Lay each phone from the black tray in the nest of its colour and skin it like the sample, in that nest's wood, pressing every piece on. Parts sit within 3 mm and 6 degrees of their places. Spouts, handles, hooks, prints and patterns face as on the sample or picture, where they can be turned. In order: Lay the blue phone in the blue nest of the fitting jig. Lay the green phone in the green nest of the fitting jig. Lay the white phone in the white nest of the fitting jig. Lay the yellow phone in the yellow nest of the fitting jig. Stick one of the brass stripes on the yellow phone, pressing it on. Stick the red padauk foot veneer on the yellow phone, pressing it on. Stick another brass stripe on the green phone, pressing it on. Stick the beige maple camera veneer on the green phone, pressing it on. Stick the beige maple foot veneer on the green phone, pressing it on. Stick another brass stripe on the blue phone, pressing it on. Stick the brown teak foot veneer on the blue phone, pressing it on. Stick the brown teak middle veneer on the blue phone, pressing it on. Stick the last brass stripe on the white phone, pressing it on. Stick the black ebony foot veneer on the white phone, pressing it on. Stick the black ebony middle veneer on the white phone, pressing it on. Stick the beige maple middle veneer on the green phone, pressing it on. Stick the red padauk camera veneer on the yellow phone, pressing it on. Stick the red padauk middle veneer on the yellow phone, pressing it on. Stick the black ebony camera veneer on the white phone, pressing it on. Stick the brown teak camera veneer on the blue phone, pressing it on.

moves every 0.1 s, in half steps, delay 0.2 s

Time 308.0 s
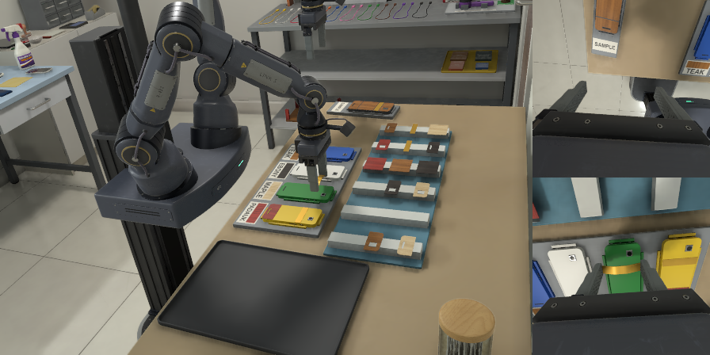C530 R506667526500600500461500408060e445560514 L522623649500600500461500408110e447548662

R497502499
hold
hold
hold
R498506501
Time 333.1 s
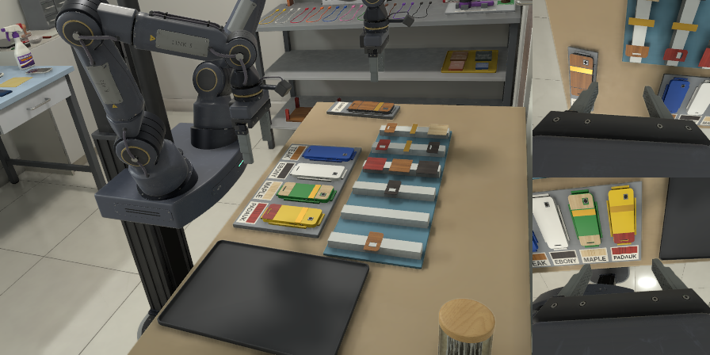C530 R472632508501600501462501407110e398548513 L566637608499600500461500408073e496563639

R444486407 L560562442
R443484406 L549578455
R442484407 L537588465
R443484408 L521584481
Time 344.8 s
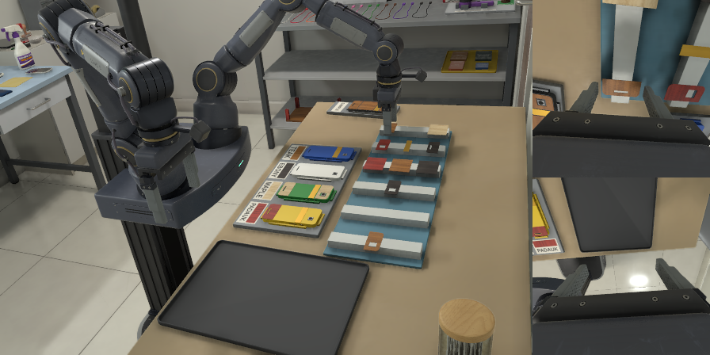C530 R440623453500600500461500408110e392549513 L567671599500600500461500408072e507574632

hold
L498498501500500500485
hold
hold
hold
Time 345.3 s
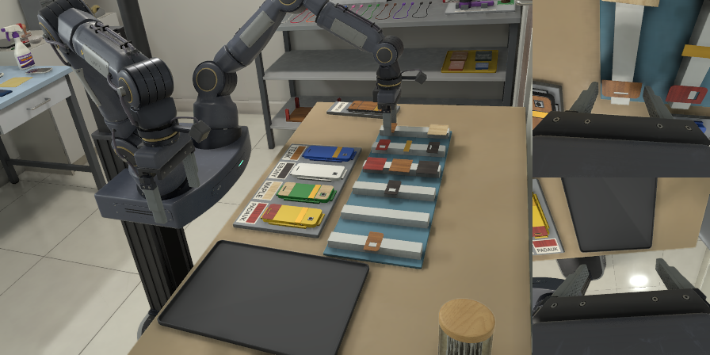C530 R440623453500600500461500408110e392549513 L567672599500600500461500408070e507574631

L498498501
L498490501
L496480501500500500495
L483470497
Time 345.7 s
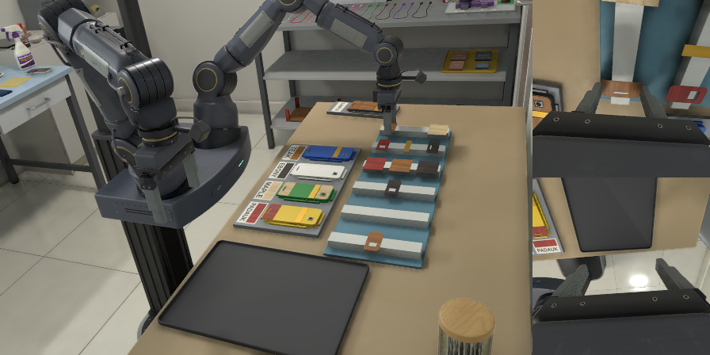C530 R440623453500600500461500408110e392549513 L567671599500600500461500408061e507574632

L463466491
L432470481
L406482475
L389490469
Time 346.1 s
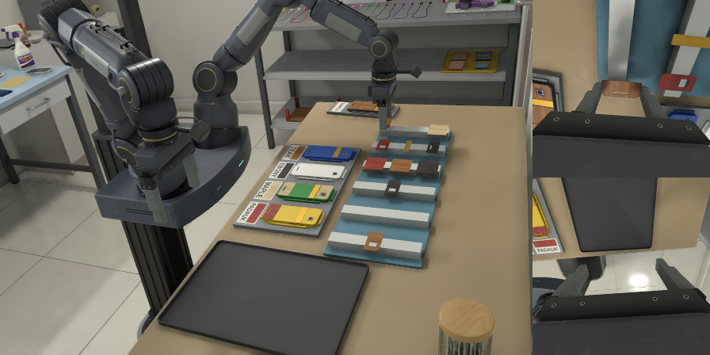C530 R440623453500600500461500408110e392549513 L560665596500600500461500408061e501568632

L388496470
L388500470
L385500469
L387500468
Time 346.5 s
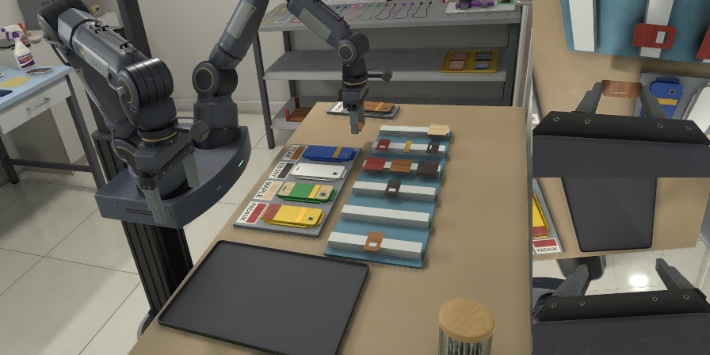C530 R440623453500600500461500408110e392549513 L540664591500600500461500408061e493561633

L388502470
L403510474
L421516479
L448522487
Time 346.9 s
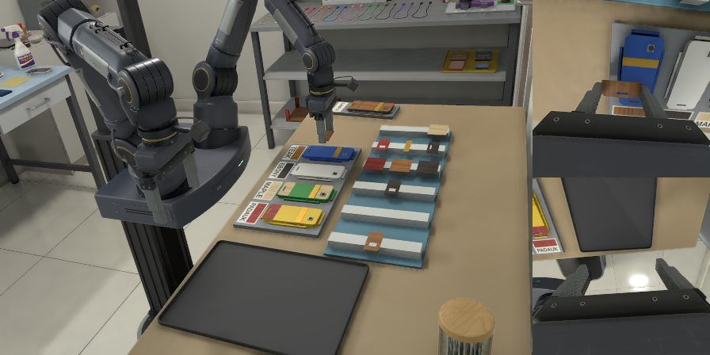C530 R440623453500600500461500408110e393549513 L517665584501600500461500408061e484555632

L475522495
L491514501
L498504501
hold
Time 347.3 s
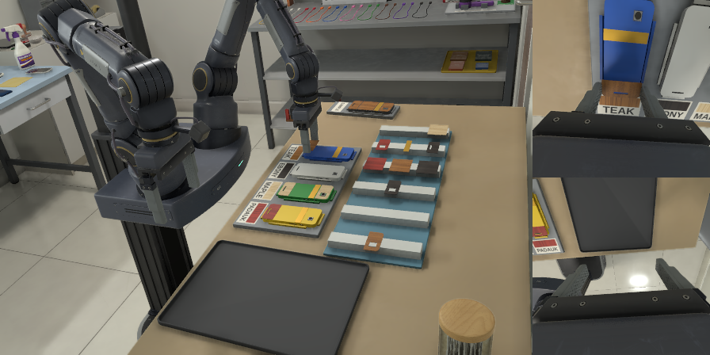C530 R440623453500600500461500408110e393549513 L507669581500600500461500408061e482554629

hold
L498506501
L498512501
L498512501
L499508503
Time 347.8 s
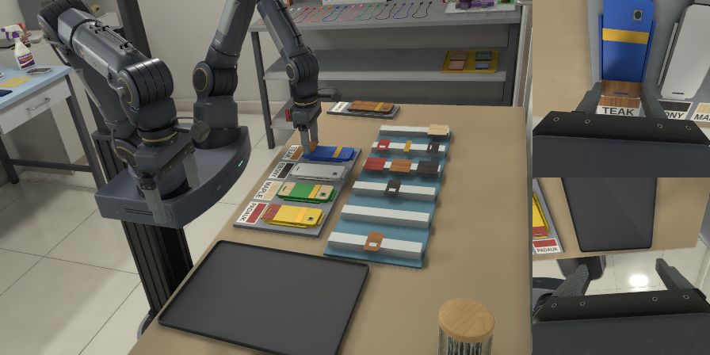C530 R440623453500600500461500408110e393549513 L507670581500600500461500408061e483554628

L499506503
L499502503500500500510
L498500501500500500506
hold
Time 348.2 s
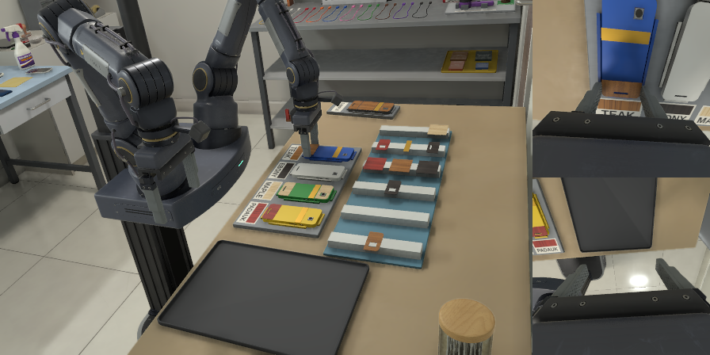C530 R440623453500600500461500408110e393549513 L507672581500600500461500408061e484555627

hold
hold
hold
hold
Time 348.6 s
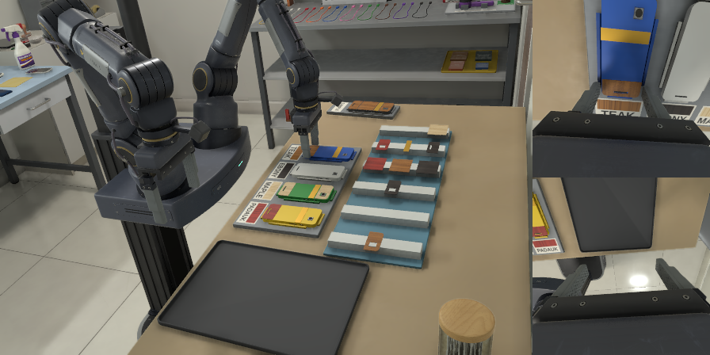C530 R440623453500600500461500408110e393549513 L507672581500600500461500408067e484555627

L501490502
L501484502500500500472
L500486500
L498494501
hold
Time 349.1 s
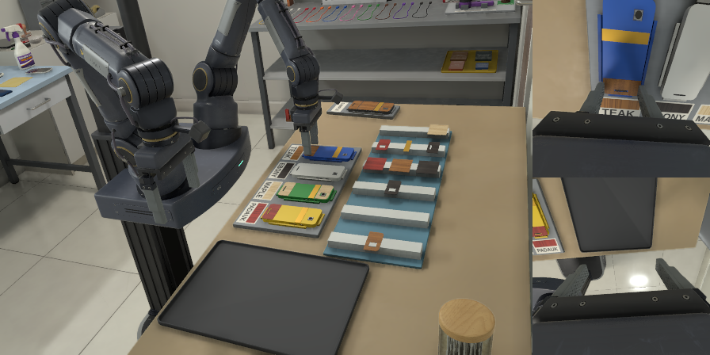C530 R440623453500600500461500408110e393549513 L508670581500600500461500408040e483554628

L499500503
L499506503
L498512501
L498510501
L500506500
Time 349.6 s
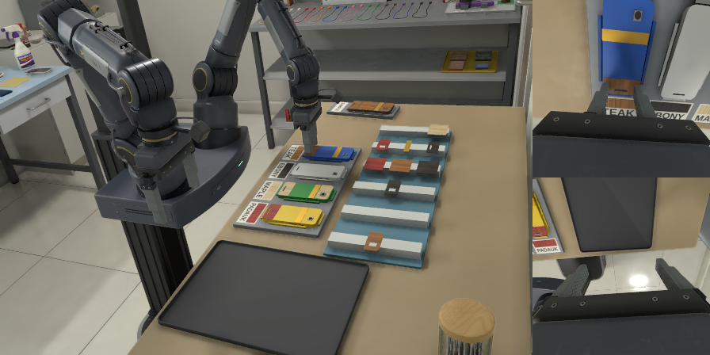C530 R440623453500600500461500408110e393549513 L508671581500600500461500408039e483554627

L499504503
L499504503
L499506503
L499508503
hold
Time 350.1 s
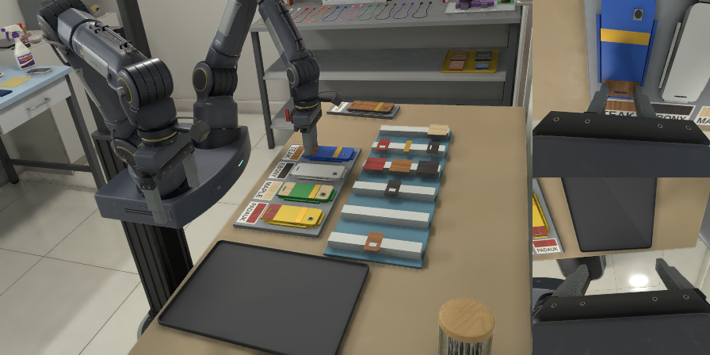C530 R440623453500600500461500408110e393549513 L508672581500600500461500408039e484555627

hold
L499496503
L501482502
L510464493
L525454483499500498533
L550462466
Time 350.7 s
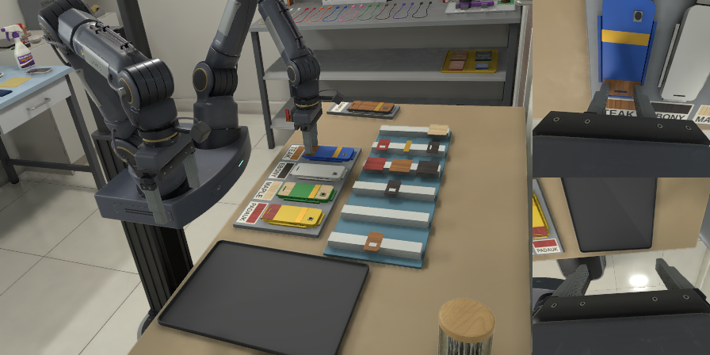C530 R440623453500600500461500408110e393549513 L509669580500600500461500408039e482554629

L571478452e537524473
L580492443
L583496441
L582498442
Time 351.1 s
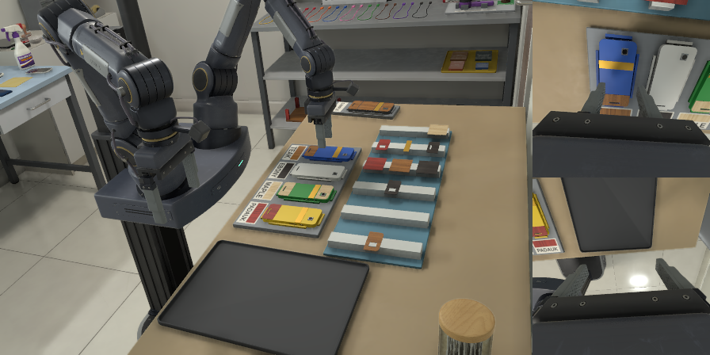C530 R440623453500600500461500408110e393549513 L520663572500600500461500408058e485556626

L585498440
L583498441
L583500444
L583500444
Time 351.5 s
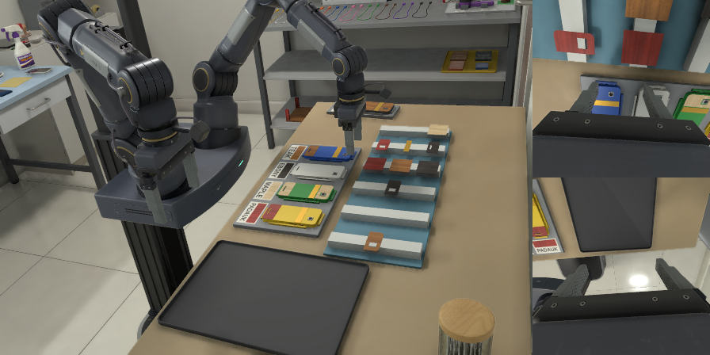C530 R440623453500600500461500408110e392549513 L538663560500600500461500408072e495565616

L583502444
L568506451
L556510462
L536512475
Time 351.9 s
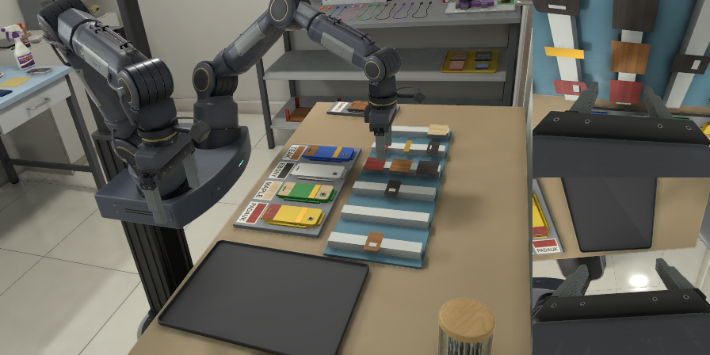C530 R440623453500600500461500408110e392549513 L555664548500600500461500408072e504578604

L518512488
L505508497
L501502502
R499498503
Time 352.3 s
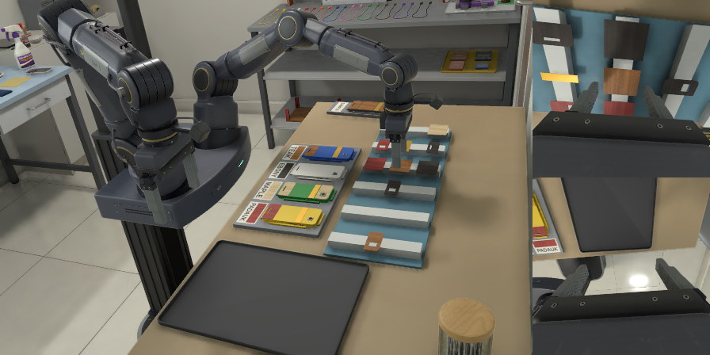C530 R440623453500600500461500408110e392549513 L561667543500600500461500408072e507589597

hold
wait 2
L501508502
L503520501
L503522501
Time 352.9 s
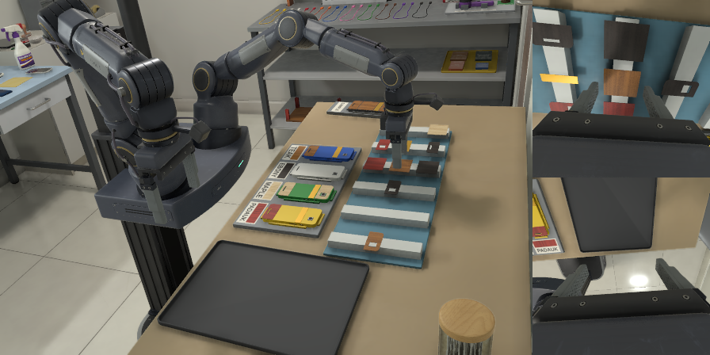C530 R440623453500600500461500408110e392549513 L562667543500600500461500408072e508590597

L499518503
L499510503
L499506503
hold
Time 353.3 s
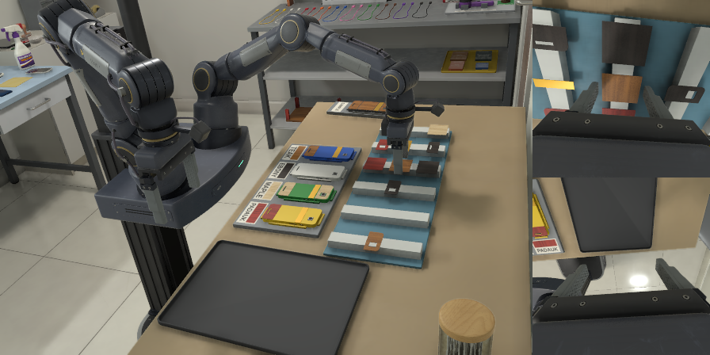C530 R440623453500600500461500408110e392549513 L562671543500600500461500408072e508592596

hold
L497498502500500500485
hold
hold
hold
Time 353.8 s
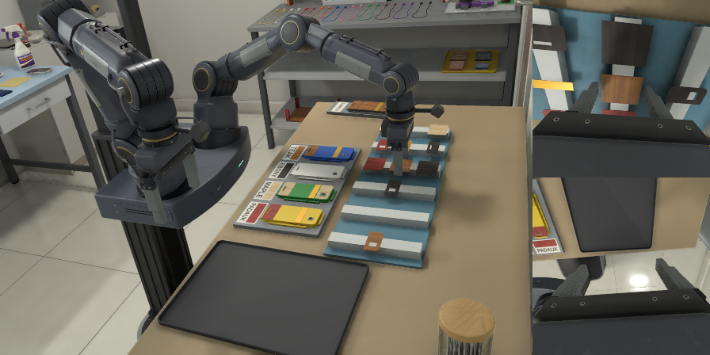C530 R440623453500600500461500408110e392549513 L562672542500600500461500408072e508592596

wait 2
L498496501500500500495
L498490501
L498480504
L489470512
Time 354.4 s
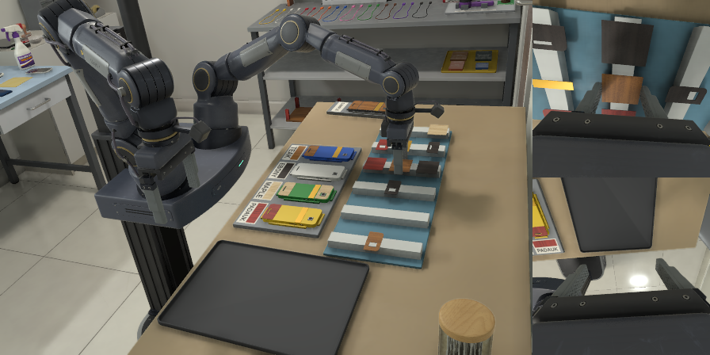C530 R440623453500600500461500408110e392549513 L562671542500600500461500408061e508592596

L474466522
L449472539
L427482557
L415490567
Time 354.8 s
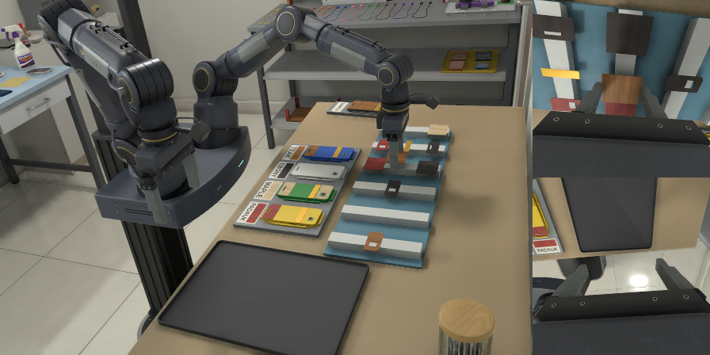C530 R440623453500600500461500408110e392549513 L557665547500600500461500408061e505582601

L413494568
L412498569
L412500569e464448561
L412502569e461454560
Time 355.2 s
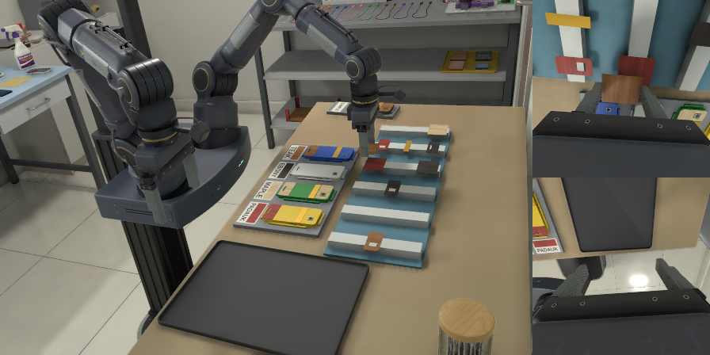C530 R440623453500600500461500408110e393549513 L539664560501600500461500408061e496567614

L415504567
L424512559
L440518548
L464522529
